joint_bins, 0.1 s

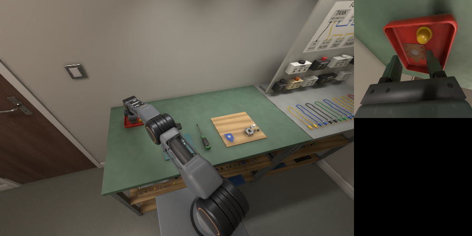R joints -23 73 39 0 46 113, 710 274 37, 34 14 -93, -94 4 -34, 55. Torso joints 567. Base. Head -15 47. Camera 17 146 714, 66 -18 -73, -26 -97 0

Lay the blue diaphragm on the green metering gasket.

129 116 140 129 129 123 150 128 128 128 128 128 128
